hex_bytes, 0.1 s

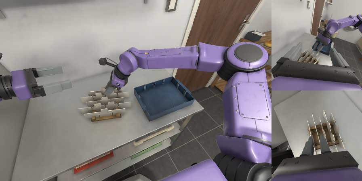R -138 419 382, -58 81 -2, -5 -1 100, 24. L -258 268 308, 75 26 61, 64 -3 -77, 94. Base. Camera 605, 0 74 67, 100 0 0

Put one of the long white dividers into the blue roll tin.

7FF81A8ED8357B27CABDF800800800800800800000800800800
